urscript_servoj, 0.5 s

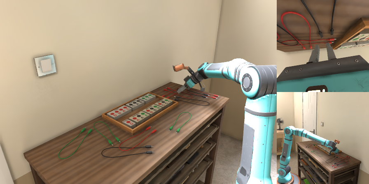R joints 29 7 102 47 58 -84, 760 -232 59, 58 38 -72, -56 83 0, 24. Base. Camera -187 695 632, 77 -48 -41, -54 -84 -1
servoj([0.5084, 0.1191, 1.7756, 0.8187, 1.0091, -1.4727])
rq_move(200)
set_base([0.000, 0.000, 0.0000])

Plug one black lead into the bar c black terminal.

servoj([0.5326, 0.1275, 1.8344, 0.9725, 0.9927, -1.6120])
